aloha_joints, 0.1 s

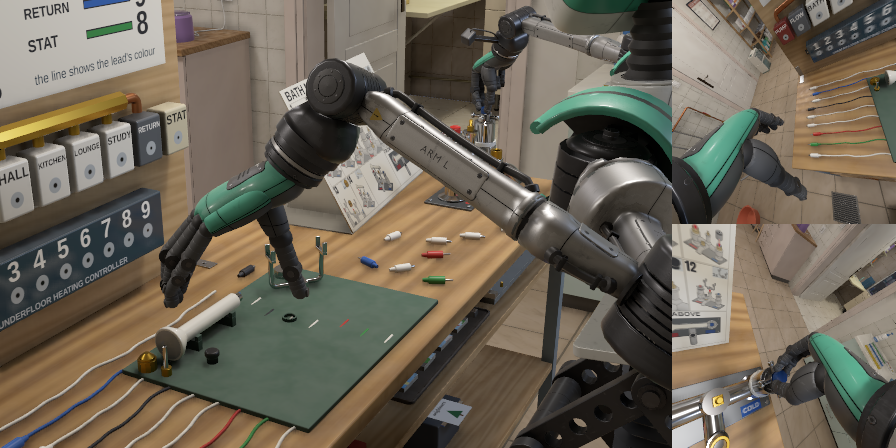R joints 86 75 -72 52 69 -61 22, 510 -720 165, -1 0 -100, 72 -69 -1, 13, tips 16 30 124, 24 55 125, 6 60 126, -10 40 59, -21 40 54. L joints 101 121 -68 130 83 -82 36, 312 493 274, 1 0 -100, -88 -47 -1, 96, tips 15 12 123, 21 -106 124, 4 -106 125, -13 -107 122, -28 -104 102. Torso joints 269. Base. Camera -159 1139 648, 46 -81 -36, -87 -49 0
[1.762, 2.118, -1.189, 2.261, 1.445, -1.426, 0.633, 1.00, 0.015, 0.012, 0.123, 0.021, -0.106, 0.124, 0.004, -0.106, 0.125, -0.013, -0.107, 0.122, -0.028, -0.104, 0.102, 1.508, 1.315, -1.252, 0.903, 1.205, -1.073, 0.382, 0.13, 0.016, 0.030, 0.124, 0.024, 0.055, 0.125, 0.006, 0.060, 0.126, -0.010, 0.040, 0.059, -0.021, 0.040, 0.054, 0.269, 0.000, 0.000, 0.000]

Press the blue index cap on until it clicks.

[1.763, 2.120, -1.190, 2.261, 1.445, -1.425, 0.631, 1.00, 0.015, 0.012, 0.123, 0.021, -0.106, 0.124, 0.004, -0.106, 0.125, -0.013, -0.107, 0.122, -0.028, -0.104, 0.102, 1.511, 1.317, -1.250, 0.906, 1.203, -1.076, 0.381, 0.00, 0.016, 0.044, 0.119, 0.023, 0.050, 0.123, 0.005, 0.052, 0.121, -0.010, 0.041, 0.057, -0.021, 0.040, 0.054, 0.269, 0.000, 0.000, 0.000]
